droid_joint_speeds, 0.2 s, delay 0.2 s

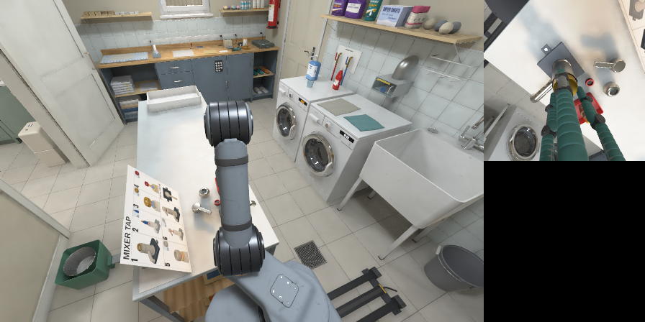R joints -31 44 24 127 -8 33 154, 480 15 999, 1 0 -100, -7 100 0, 48. Torso joints 857. Base. Camera 17 139 1696, 68 -26 -69, -35 -94 0

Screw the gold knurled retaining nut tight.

[0.00, 0.00, 0.01, -0.01, 0.00, 0.00, 0.01, 0.50, 0.000, 0.000, 0.000, 0.00]
